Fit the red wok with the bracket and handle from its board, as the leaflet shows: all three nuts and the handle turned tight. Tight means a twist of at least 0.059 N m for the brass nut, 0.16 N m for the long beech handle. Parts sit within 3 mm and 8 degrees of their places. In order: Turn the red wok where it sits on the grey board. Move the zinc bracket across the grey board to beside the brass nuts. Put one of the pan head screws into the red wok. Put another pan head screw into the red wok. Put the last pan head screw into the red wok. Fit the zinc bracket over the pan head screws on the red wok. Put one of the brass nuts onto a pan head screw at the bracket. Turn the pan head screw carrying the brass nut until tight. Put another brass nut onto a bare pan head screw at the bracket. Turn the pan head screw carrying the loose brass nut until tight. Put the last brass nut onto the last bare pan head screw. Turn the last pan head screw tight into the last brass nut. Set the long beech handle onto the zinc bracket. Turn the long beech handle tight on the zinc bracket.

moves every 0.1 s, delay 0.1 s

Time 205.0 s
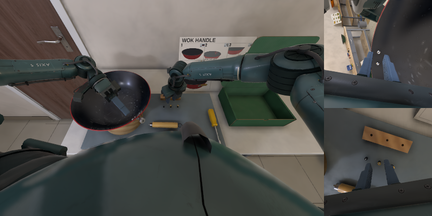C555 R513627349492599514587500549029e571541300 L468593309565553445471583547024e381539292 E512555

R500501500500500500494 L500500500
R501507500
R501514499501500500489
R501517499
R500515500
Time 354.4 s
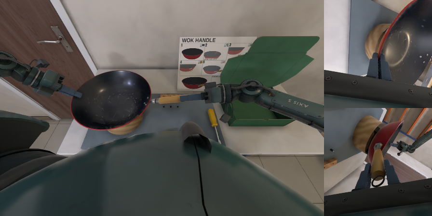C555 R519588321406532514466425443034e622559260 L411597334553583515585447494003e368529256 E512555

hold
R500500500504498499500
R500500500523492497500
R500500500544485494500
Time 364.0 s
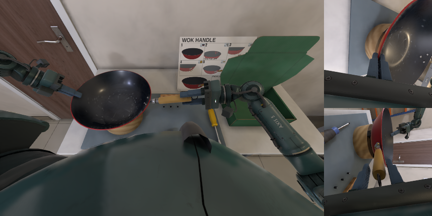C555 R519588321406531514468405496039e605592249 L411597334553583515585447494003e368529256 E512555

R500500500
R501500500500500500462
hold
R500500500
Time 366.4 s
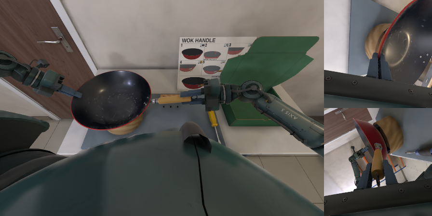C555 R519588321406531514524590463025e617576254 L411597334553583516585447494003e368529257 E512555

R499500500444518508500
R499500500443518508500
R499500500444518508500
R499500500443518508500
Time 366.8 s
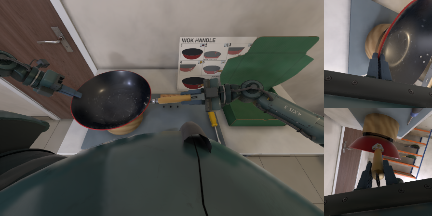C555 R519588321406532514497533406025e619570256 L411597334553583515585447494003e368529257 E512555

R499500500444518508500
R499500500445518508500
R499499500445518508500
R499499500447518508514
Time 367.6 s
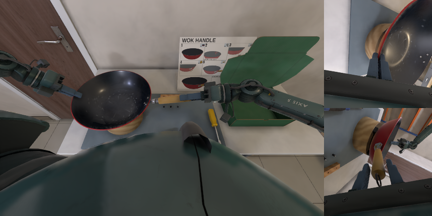C555 R519588321406532513466422447039e622559260 L411597334553583515584447494003e368529256 E512555

R501500500523493497500
R501500500544485494500
R500500500555481493500
R500501500556481493500
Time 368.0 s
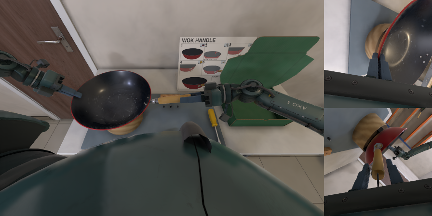C555 R519588321406532513473455415039e621562259 L411597334553583515585447494003e368529256 E512555

R500500500556482493500
R500500500556482493500
R500500500557481492500
R501500500556481492500
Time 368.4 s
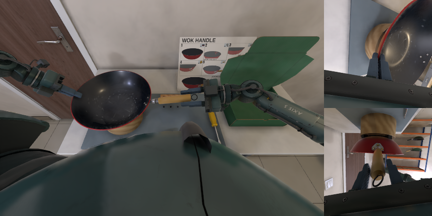C555 R519588321406531514499536407039e620569256 L411597334553583515585447494003e368529256 E512555

R500500500556481493500
R500501500556481493500
R500501500555482493500
R500500500556482492500
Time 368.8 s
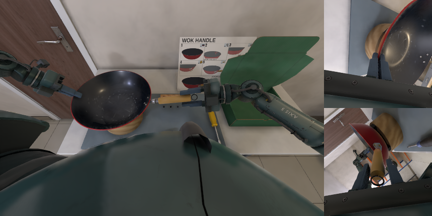C555 R519588321406531513526591467039e617575254 L411597334553583515585447494003e368529256 E512555

R500500500556481492500
R500500500557481493500
R501500500556481493500
R500500500556481492500
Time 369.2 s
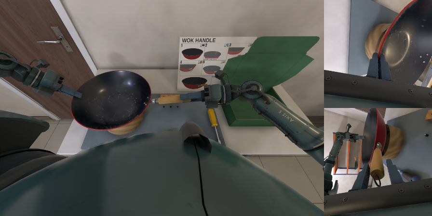C555 R519588321406531514534579551039e614580253 L411597334553583515584447494003e368529256 E512555

R500500500556481493500
R500501500556481493500
R500501500556481492500
R500500500556481492500
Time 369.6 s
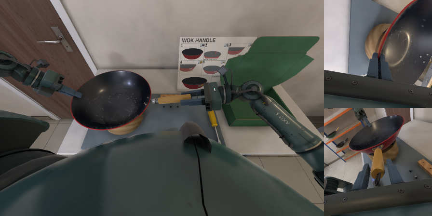C555 R519588321406532514517509598039e611585251 L411597334553583515585447494003e368529256 E512555

R500500500556481493500
R500500500556481493500
R500500500556481493500
R500500500556481493500
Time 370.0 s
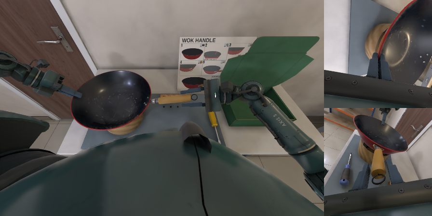C555 R519588321406531514488432573039e608589250 L411597334553583515585447494003e368529256 E512555

R501501500556481492500
R500500500553482493500
R500500500532489496500
R500500500512496498500
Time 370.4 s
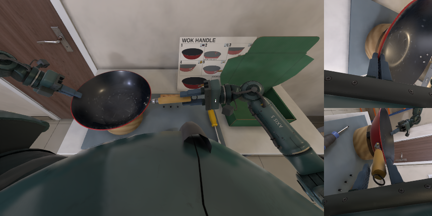C555 R519588321406531513469405500039e605592249 L411597334553583515585447494003e368529256 E512555

R500500500
hold
R500500500499500500462
hold
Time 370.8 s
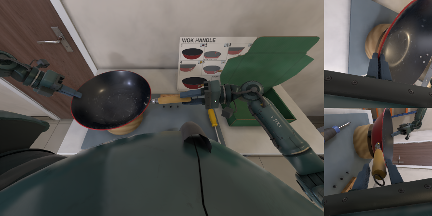C555 R519588321406532513467406495039e605592249 L411597334553583515585447494003e368529256 E512555

hold
hold
R501501501496502501500
R501501501477508503500
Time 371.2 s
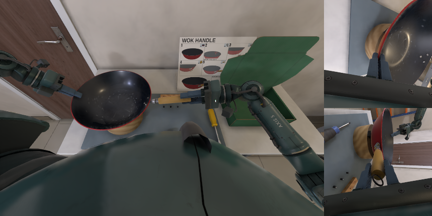C555 R519588321406531513468405496028e605592250 L411597334553583515585447494003e368529257 E512555

R500501501456515505500
R500501500446519507500
R501501500444519507500
R501501501444519507500
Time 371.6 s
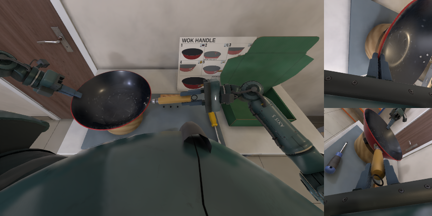C555 R519588321406531513483421559028e607590250 L411597334553583515585447494003e368529257 E512555

R501501501444519506500
R500501500443519506500
R501502500444519506500
R501502500444519506500
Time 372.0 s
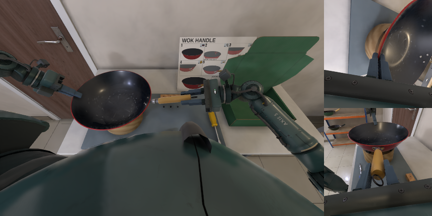C555 R519588321406531514511491599028e609587251 L411597334553583515585447494003e368529256 E512555

R501501500443519507500
R500501500443518507500
R500501500443518507500
R500501499443519507500
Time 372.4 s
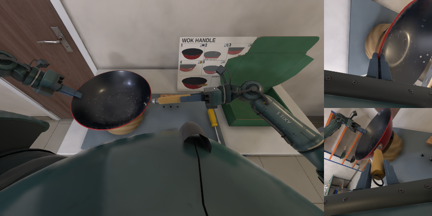C555 R519588321406531514532568566028e612583252 L411597334553583515585447494003e368529257 E512555

R500501499444518507500
R500501500443518507500e508485506
R500500500444518507500
R500500500444518507500
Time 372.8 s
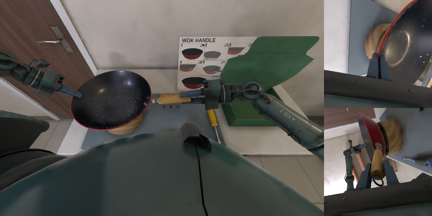C555 R519588321406531514529594485028e616578253 L411597334553583515585447494003e368529257 E512555

R500500500444518507500
R500500499444518508500
R500500499443518508500
R500500500444518508500
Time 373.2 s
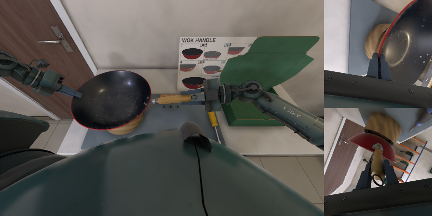C555 R519588321406532514504552414028e619572255 L411597334553583515585447494003e368529256 E512555

R500500500444518508500
R500499500443518508500
R500499500444518508500
R500499500443519508500
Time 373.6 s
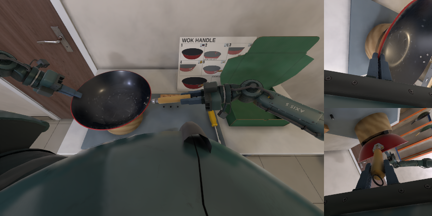C555 R519588321406532514477471407028e621565257 L411597334553583515585447494003e368529256 E512555

R500500500448517507511
R500500500467511505500
R500500500488504502500
hold
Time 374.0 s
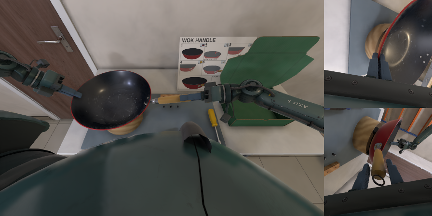C555 R519588321406532514466422447039e622560259 L411597334553583515584447494003e368529256 E512555

R500500500504499500500
R500500500524492497500
R500500500544485494500
R500501500554482493500
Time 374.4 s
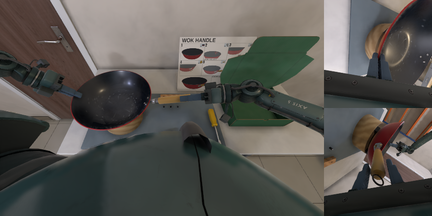C555 R519588321406531514469438428039e622561259 L411597334553583515585447494003e368529256 E512555

R500500500556481492500
R500500500556481492500
R500500500557481493500
R501501500556482493500
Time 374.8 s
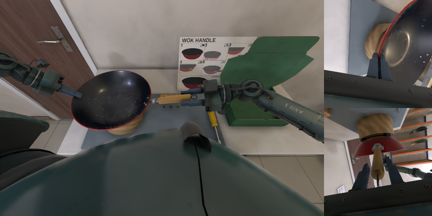C555 R519588321406532513492516402039e620567257 L411597334553583515585447494003e368529256 E512555

R501501500556482492500
R500500500556481492500
R500500500556481493500
R500500500556481493500
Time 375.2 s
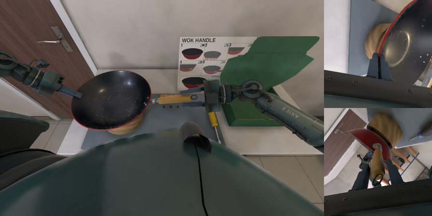C555 R519588321406532513520582447039e618573255 L411597334553583515585447494003e368529256 E512555

R500500500556481492500
R500500500556481492500
R500501500556481493500
R500500500555481493500
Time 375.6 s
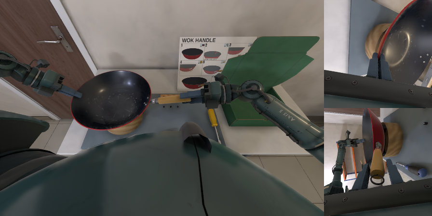C555 R519588321406532513534588532039e615579253 L411597334553583515584447494003e368529256 E512555

R500500500555482493500
R500500500556481493500
R500500500556481493500
R500500500556481492500
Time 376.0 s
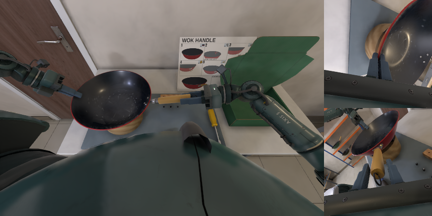C555 R519588321406531513523530593039e612584251 L411597334553583515585447494003e368529256 E512555

R500501500556481492500
R500500500556481493500
R501500500556481493500
R500500500556481493500
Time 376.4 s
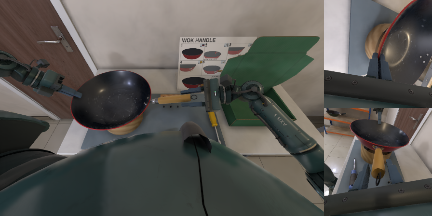C555 R519588321406531514495449586039e609588250 L411597334553583515585447494003e368529256 E512555

R500500500557481493500
R500500500556481492500
R500500500552482493500
R500500500533489496500
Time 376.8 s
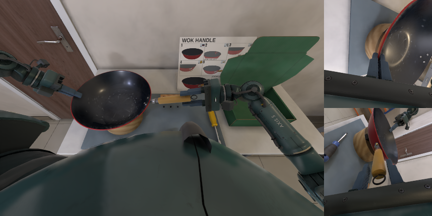C555 R519588321406532513471406516039e606591249 L411597334553583515585447494003e368529256 E512555

R500501500512496498500
R500500500
hold
R500500500500500500462
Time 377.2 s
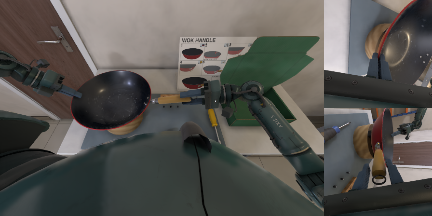C555 R519588321406532513467406495039e605592249 L411597334553583515585447494003e368529256 E512555

hold
hold
hold
R501501500496502501500
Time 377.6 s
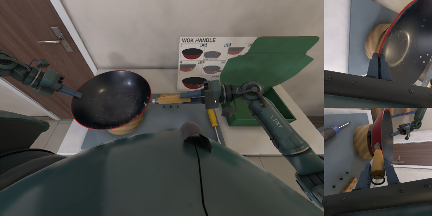C555 R519588321406531513468406495029e605592249 L411597334553583515585447494003e368529257 E512555

R501501501476508503500
R500501501456515506500
R500501500446518507500
R500501500443519507500
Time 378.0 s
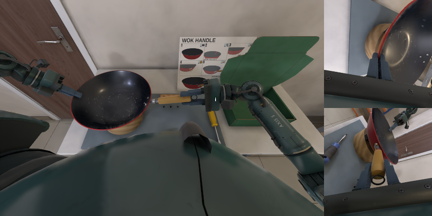C555 R519588321406531513476411539029e606591250 L411597334553583515585447494003e368529257 E512555

R500501500443519507500
R501501500444519507500
R501501500443519507500
R501501500443519507500
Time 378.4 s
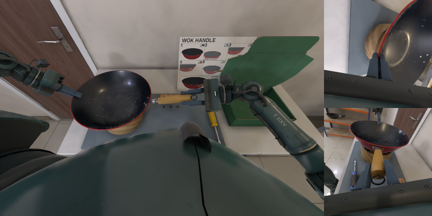C555 R519588321406531514504470595029e609588250 L411597334553583515585447494003e368529256 E512555

R501501500442519507500
R500501500444518507500
R500501500444518507500
R500501500444518507500
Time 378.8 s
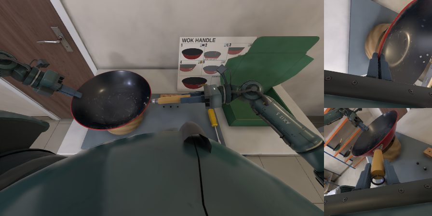C555 R519588321406531514529551581029e612584251 L411597334553583515585447494003e368529257 E512555

R500501500442518507500
R500501500443518507500
R500501499443518507500
R500500499444518507500
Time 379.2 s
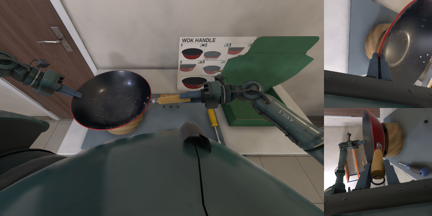C555 R519588321406531514532595507029e615580253 L411597334553583515585447494003e368529256 E512555

R500500499444518507500
R500500500443518507500
R500500500443518508500
R500500500443518508500
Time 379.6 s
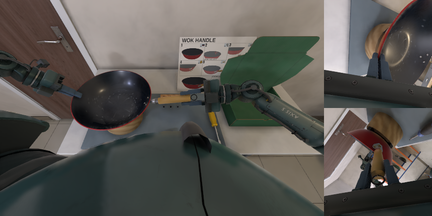C555 R519588321406531514512568428029e617574254 L411597334553583515585447494003e368529256 E512555

R500500500444518508500
R500500500444518507500
R500500500444518507500
R500500500444519508500
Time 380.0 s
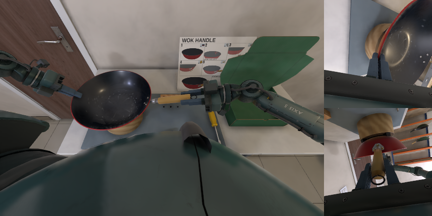C555 R519588321406532514483492402029e620568256 L411597334553583515585447494003e368529256 E512555

R500500500444519508500
R500499500448517507510
R500499500466511504509
R500500501488504502500
